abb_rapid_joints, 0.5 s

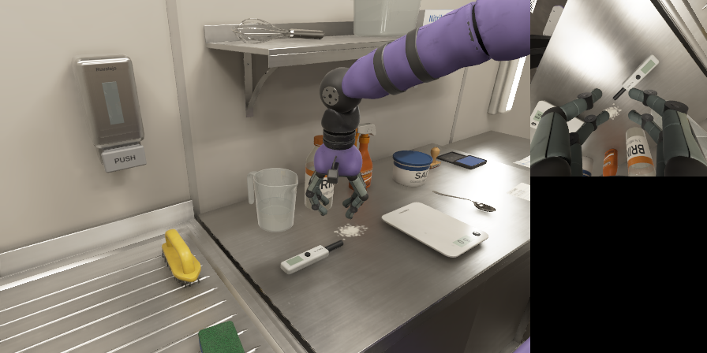R joints 51 16 -24 101 0 61 -27, 180 -443 166, -10 -8 -99, 68 -74 -1, 36, tips 18 -30 146, 18 22 144, -18 22 144, -18 -22 144. Torso joints 531. Camera 634 21 527, -47 -78 -41, -85 53 -2
MoveAbsJ [51.3,16.4,-24.0,101.0,-0.4,60.8,-26.6], vmax, fine, tool0;
g_MoveTo 36.2;
Set_thumb [18.4,-30.3,145.5];
Set_index [18.4,21.9,144.2];
Set_middle [-18.4,21.9,144.2];
Set_ring [-18.4,-21.9,144.2];
Set_torso [531.1];

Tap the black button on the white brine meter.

MoveAbsJ [47.0,30.1,-30.1,100.3,6.2,55.6,10.1], vmax, fine, tool0;
g_MoveTo 51.9;
Set_thumb [18.4,-34.3,147.2];
Set_index [18.4,34.2,146.3];
Set_middle [-18.4,34.2,146.3];
Set_ring [-18.4,-34.1,146.3];
